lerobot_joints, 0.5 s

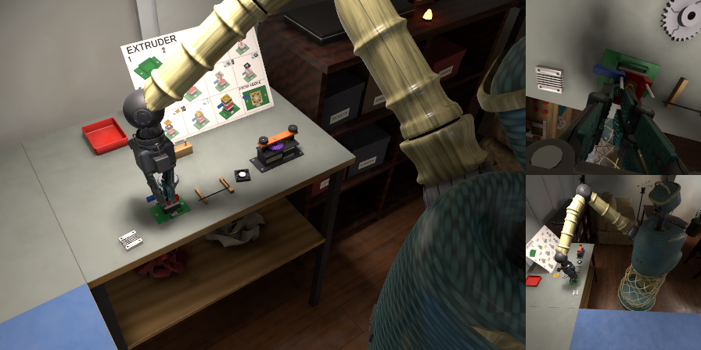R joints 139 28 17 105 -34 -51 -116, 707 -262 79, -12 11 -99, -66 -75 -1, 12. Torso joints 557. Base. Camera 293 447 895, 17 -71 -68, -97 -26 2
{"j1.pos": 138.9, "j2.pos": 27.6, "j3.pos": 17.3, "j4.pos": 104.7, "j5.pos": -34.0, "j6.pos": -50.9, "j7.pos": -116.2, "grip.pos": 10, "t1.pos": 557.3, "forward.pos": 0.0, "left.pos": 0.0, "turn_left.pos": 0.0}

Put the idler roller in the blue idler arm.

{"j1.pos": 138.9, "j2.pos": 27.6, "j3.pos": 17.3, "j4.pos": 104.7, "j5.pos": -33.9, "j6.pos": -50.9, "j7.pos": -116.2, "grip.pos": 24, "t1.pos": 557.3, "forward.pos": 0.2, "left.pos": 0.0, "turn_left.pos": 0.0}
